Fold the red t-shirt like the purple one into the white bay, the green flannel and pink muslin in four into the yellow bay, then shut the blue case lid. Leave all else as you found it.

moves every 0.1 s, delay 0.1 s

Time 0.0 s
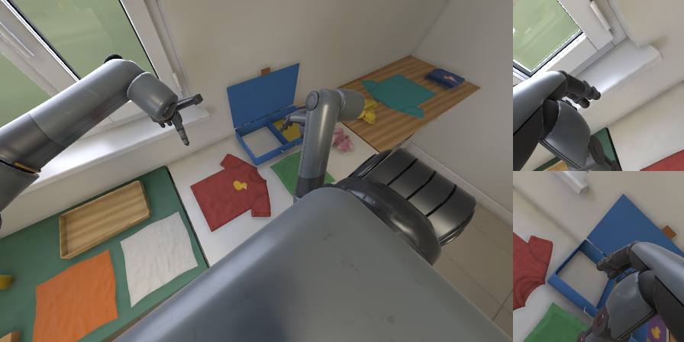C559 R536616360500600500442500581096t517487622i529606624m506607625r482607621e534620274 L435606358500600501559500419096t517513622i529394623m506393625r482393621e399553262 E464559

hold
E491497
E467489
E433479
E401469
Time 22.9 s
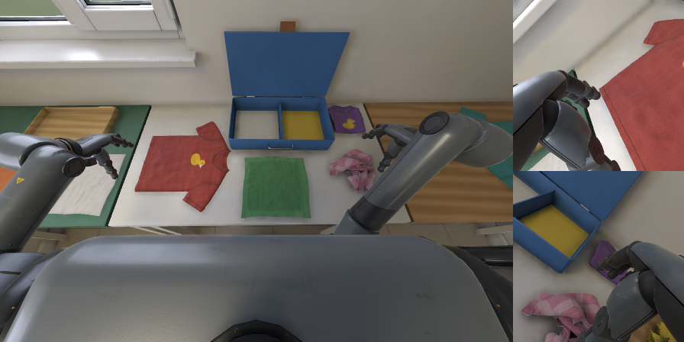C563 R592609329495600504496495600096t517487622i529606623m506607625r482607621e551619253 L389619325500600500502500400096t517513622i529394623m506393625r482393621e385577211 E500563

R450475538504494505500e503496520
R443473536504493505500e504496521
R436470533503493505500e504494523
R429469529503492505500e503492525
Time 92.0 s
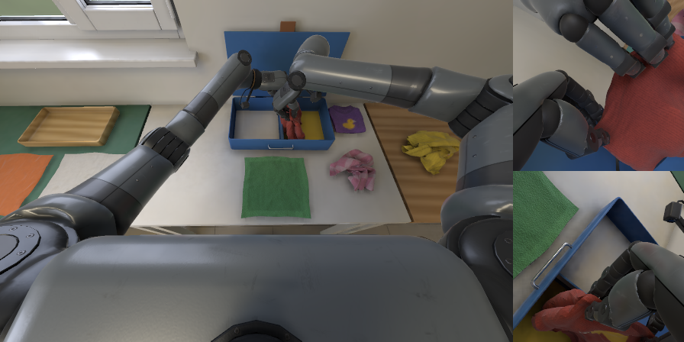C563 R530617369541590516409541505002t516533625i524552625m506552626r487549622e598550305 L529617399549579537414549512001t516461623i525442624m506446627r487452621e446583308 E500563

R479508501e488504507 L479509501
R479508501 L479508501e489502499
R480507501 L480508501e489500499
R483505500 L484505501
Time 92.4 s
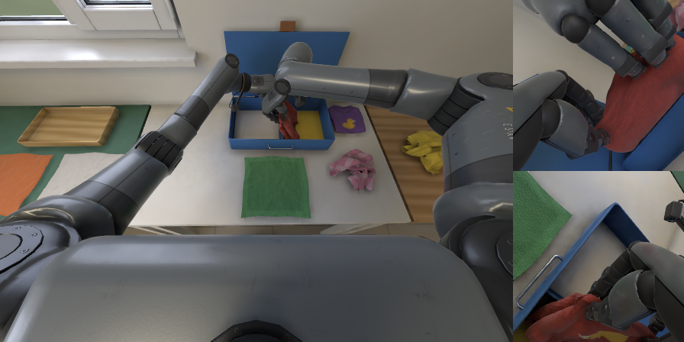C563 R520621370541590516409541505002t516533625i524552625m506552626r487549622e591551309 L519621400549579537414549512001t516461623i525442624m506446627r487452621e441585306 E500563

R488504499 L488504500
R494501500 L494501500
hold
hold
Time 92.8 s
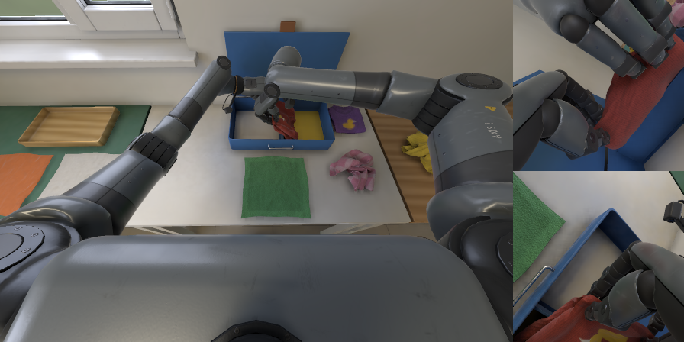C563 R515623370541590516409541505002t516533625i524552625m506552626r487549622e587553311 L514623400550579537414549512001t516461623i525442624m506446627r487452621e439585306 E500563

hold
hold
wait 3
R497502500 L497502501
R493504501 L493504501499500501500
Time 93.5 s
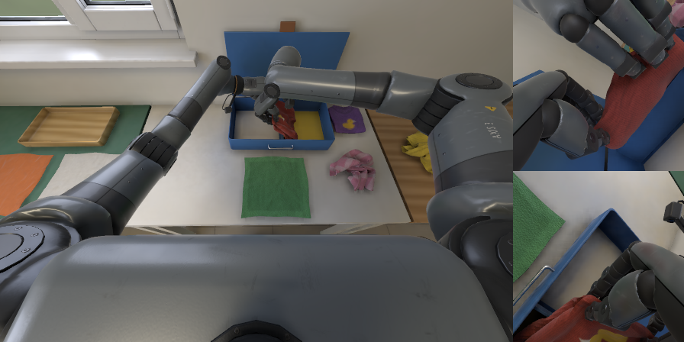C563 R515623370541590516409540505002t516533625i524552625m506552626r487549622e587553311 L514623400549579537414549512001t516461623i525442624m506446627r487452621e439585306 E500563

R488506501 L488506502498501501500
R485507502 L485507503498501501500
R483508502499500500500 L484507502498501502500
R483507502 L483507502498500502500
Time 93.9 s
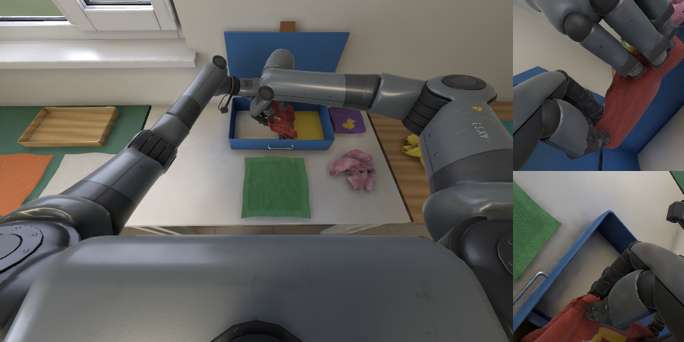C563 R510625371541590516409541505002t516533625i524552625m506552626r487549622e583555313 L510625401549580535413548512001t516461623i525442624m506446627r487452621e439584307 E500563

R483507501 L483507502498501502500
R484506501500500501500 L483507502498501502500
R484506502499500501500 L484506502498501503500
R483506502499500501500 L484506502498500503500
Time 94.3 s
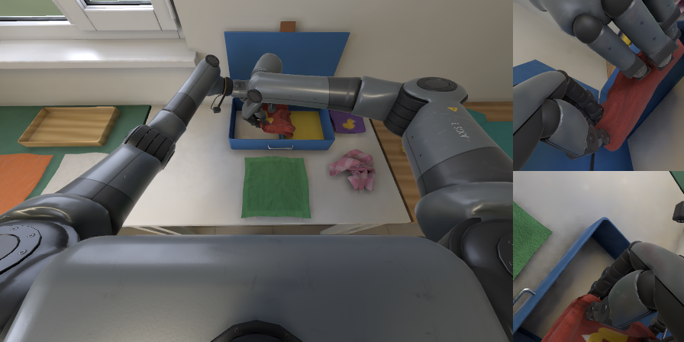C563 R503628372540590515409540505002t516533625i524552625m506552626r487549622e576557315 L502628402547583532412546511001t516462623i525442624m506446627r487452621e439581308 E500563

R483505502499500502500 L484505502498500503500
R483505501499500502500 L483505501498501504500
R483505501498500502500 L483504501498500505500
R483505501498499503500 L483505501498499506500
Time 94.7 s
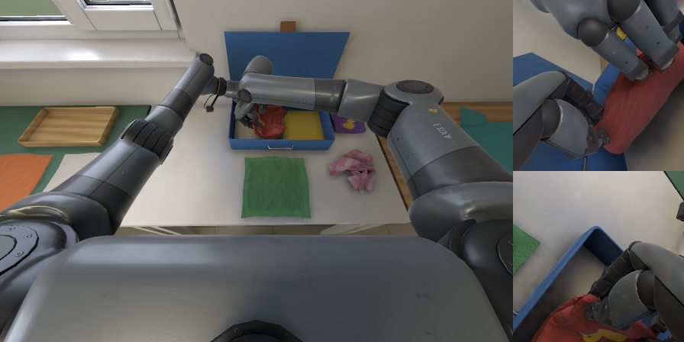C563 R495631372538591513408538504002t516533625i524552625m506552626r487549622e569560316 L495631402543586529410542510001t516462623i525442624m506446627r487452621e439578310 E500563

R483504501499499506500 L483504501499499507500
R484504500499499507500 L485503500499498509500
R488503499499499506500 L488503500499498508500
R491502499500500504500t505537483 L491502500499498506500
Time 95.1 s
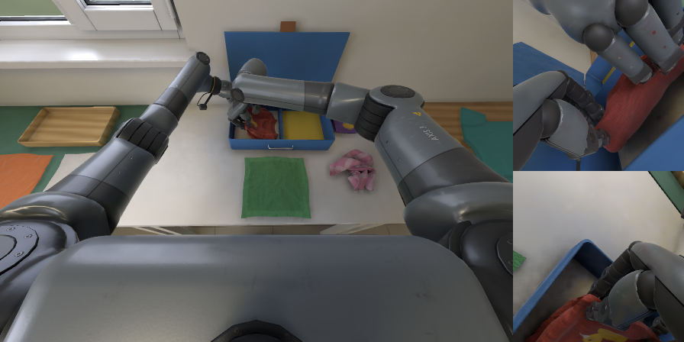C563 R488633373532594511405532502002t516534625i524552625m506553626r487549622e564562316 L487633403532590528405532508001t516462623i525442624m506446627r487452621e435578309 E500563

R495501500500500502500
L499500500
hold
hold
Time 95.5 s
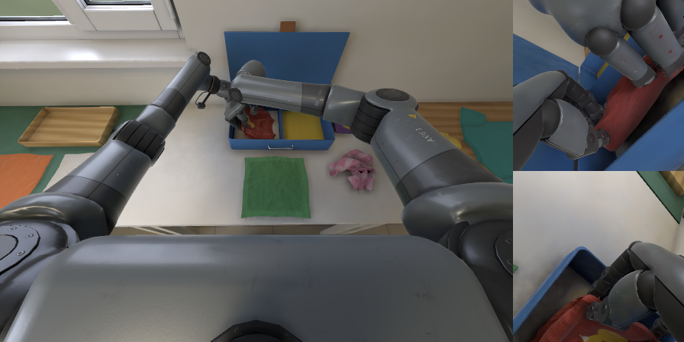C563 R485634373528596510404528501002t516534625i524552625m506553626r487549622e563564316 L484634403527592527404527506001t516462623i525442624m506446627r487452621e433579309 E500563

Rt504533485i499483492m500490494r500500499 Lt504473488i499514495m500511494r500498500
Rt502517493i500497497m500501497r499507500 Lt502489495i500504498m500501497r499490501
Rt501497498i501512500m500509498r498517500 Lt501508500i501492500m500489498r499484501
Rt501489499i501515500m500515499r498519500 Lt501515500i501488500m500488499r498482501
Rt500486500i502517499m500514499r499515500 Lt501517501i501488501m500486499r499489499
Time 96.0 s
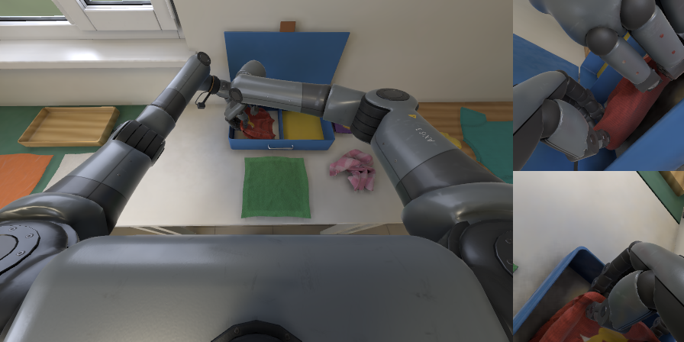C563 R485634373528596510404528501008t517534623i525559625m506559624r486560622e563564316 L484634403527592527404527506008t517464623i525438624m506440625r486440622e433579309 E500563

Ri501510499m500511500r499507499 Lt500511501r499492499
R500499500t500496500i500504499m500504500 Lt500504500i500498500m500496499
Rt500500501i500499500 Li500501500
Rt500501500 Lt500499500m500501500
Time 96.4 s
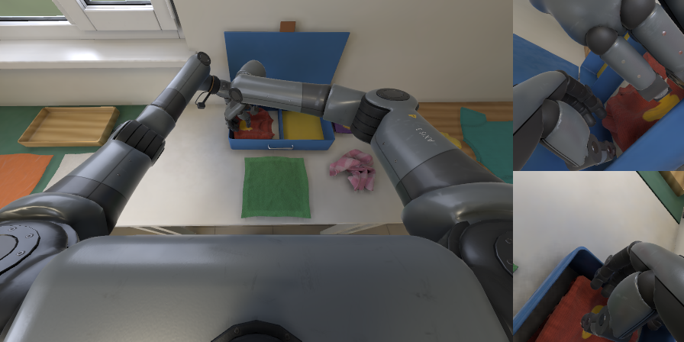C563 R485634373528596510404528501032t517522623i526571624m506571624r485570621e563564316 L484634403527592527404527506031t517477624i526429625m506429624r485430621e433579309 E500563

Rm500499500 L500499500
hold
R500499500
L499499499
R500499499
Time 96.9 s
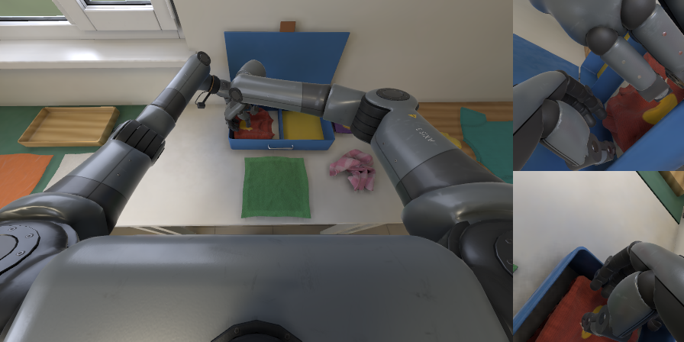C563 R485634373528596510404528501030t517523623i526570624m506570624r485570621e563563316 L484634403527592527404527506030t517477624i526430625m506430624r485429621e433579309 E500563

R500499499 L500499500
hold
hold
R500499500
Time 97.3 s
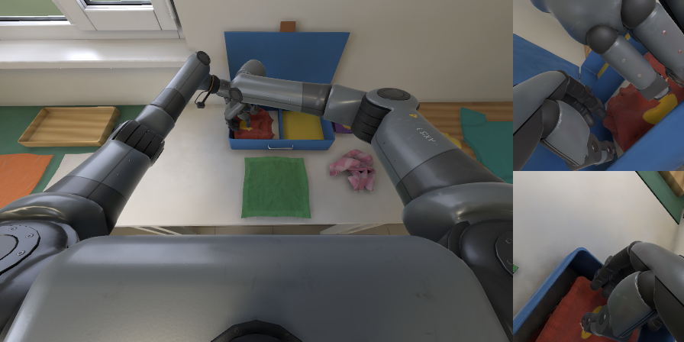C563 R485633373528596510404528501030t517523623i526570624m506570624r485570621e563563316 L484633403527592527404527506030t517477624i526430625m506430624r485429621e433579309 E500563

R500499500
hold
hold
R499495500 L500495499
R498490500e502492501 L499489499
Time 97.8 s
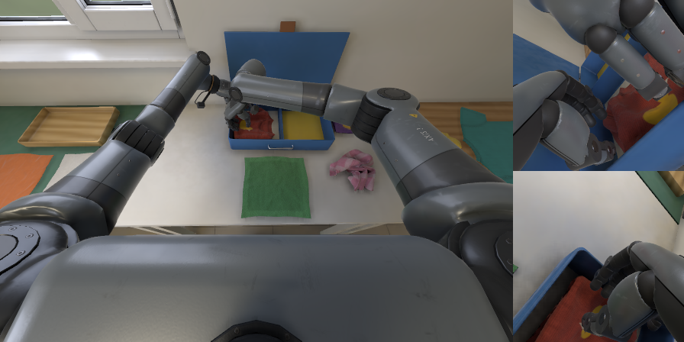C563 R485633373528596510404528501030t517523623i526570624m506570624r485570621e563563316 L484633403527592527404527506030t517477624i526430625m506430624r485429621e433579309 E500563

R498484499 L497484497
R498481497500500501500 L496481495e483500496
R499479496500502502500 L494480494499498501500
R503479495499505503500 L491479492497495501500
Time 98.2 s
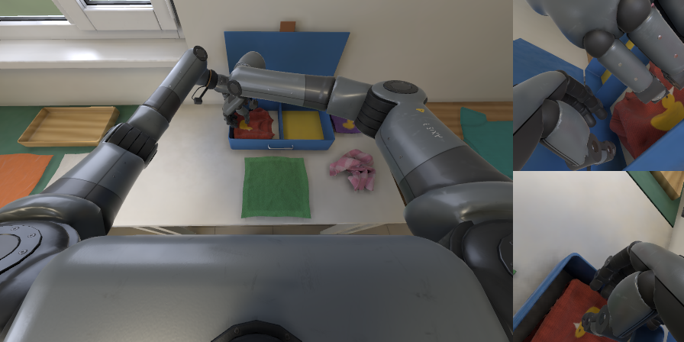C563 R484627372527596511404527501030t517523623i526570624m506570624r485570621e565560317 L483627401527592527404526506030t517477624i526430625m506430624r485429621e428579307 E500563

R511478488498509505500 L485478487495490502500
R519478481498512507500 L479477482494486503500
R525480475498513509500 L476479476494485504500
R528485472498514509500 L476484474493485504500
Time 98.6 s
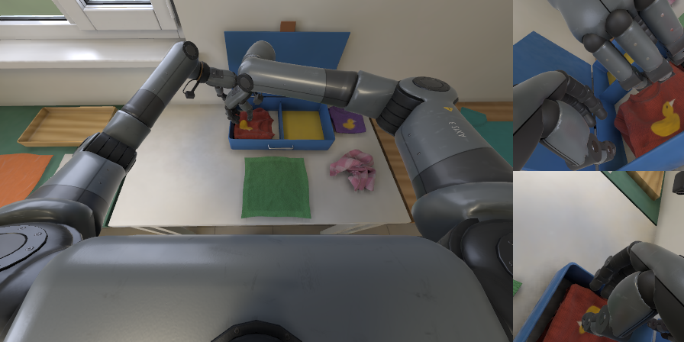C563 R488617367521598506403520513030t517523623i526570624m506570624r485570621e577557315 L476617396520595525403523490030t517477624i526430625m506430624r485429621e415581301 E500563

R528491473499515507500 L479490475493485503500
R528497474499515505500 L482495477493485502500
R529499475500514504500e537496474 L483498477492485502500
R530499474500515503500 L484498477492484502500
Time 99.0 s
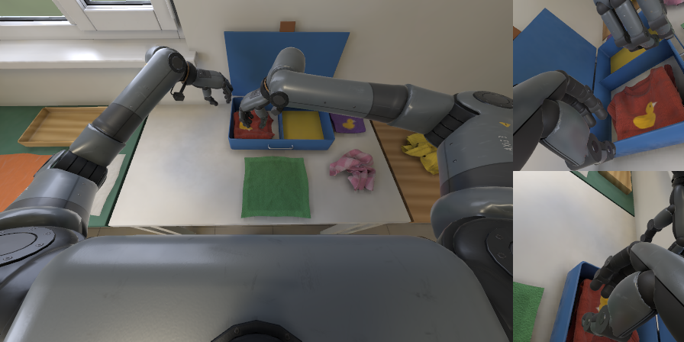C563 R500613355511599501406509534030t517523623i526570624m506570624r485570621e597558305 L466613385510598518407516466030t517477624i526430625m506430624r485429621e401582290 E500563

R533499472500515503500 L485498476493484502500
R535499472500515504500 L486498475493485502500
R536499472500515504500 L488499474492485502500
R535500474500514504500 L489499476493486502500
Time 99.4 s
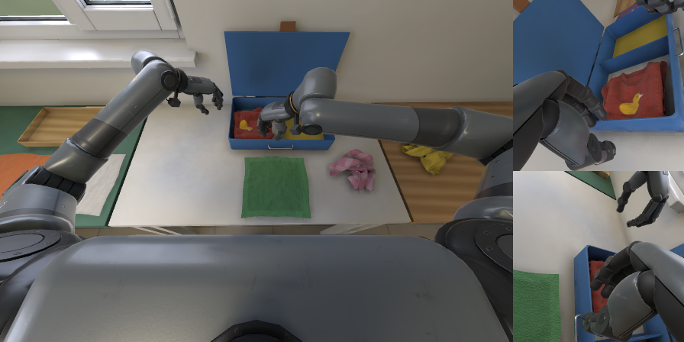C563 R515612343505600501416504555030t517523623i526570624m506570624r485570621e613555290 L459612374503600509418508443030t517477624i526430625m506430624r485429621e393582281 E500563

R526500481500510503500 L492500483495490501500
R515500488499505501500 L496500490497494501500
R507501492499503500500e505521483 L498501494498496501500
R508501495500503500500e503543477 L498501495498496500500
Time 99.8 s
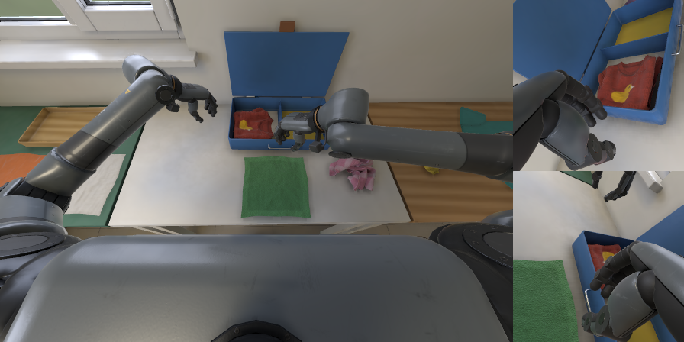C563 R526612335500600500426500567030t517523623i526570624m506570624r485570621e622550276 L456612366501600502428502430030t517477624i526430625m506430624r485429621e389581276 E500563

R509501497500503500500e501531482 L499500496
hold
hold
hold
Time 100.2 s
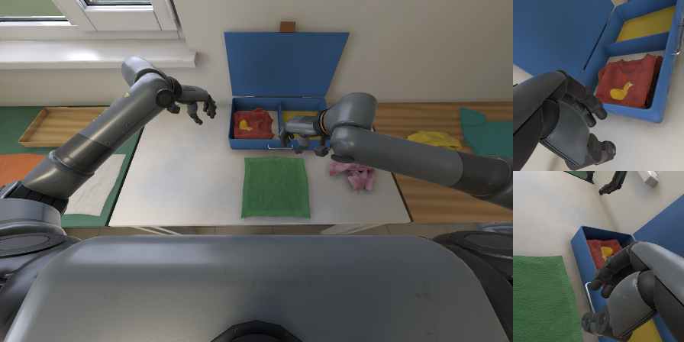C563 R528612333500600501428500570030t517523623i526570624m506570624r485570621e623562269 L455612364500600500431501428030t517477624i526430625m506430624r485429621e388581274 E500563

hold
hold
Rt506503501i501506501m500501501
Rt531517497i502520501m500512503r499506502
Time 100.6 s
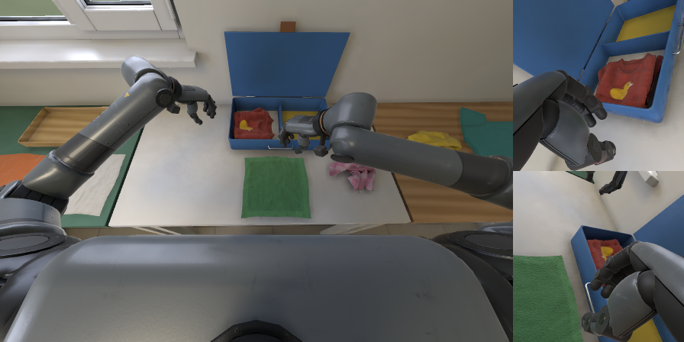C563 R529612333500600500428500570030t517523623i526570624m506570624r485570621e623562268 L455612364501600500431500428030t517477624i526430625m506430624r485429621e389581274 E500563

Rt549537484i505546492m500545501r498528502
Rt546554467i506561476m500563491r496547496
Rt518561457m500562480r494558482
Rt490549464i503525483m500536481r495547474
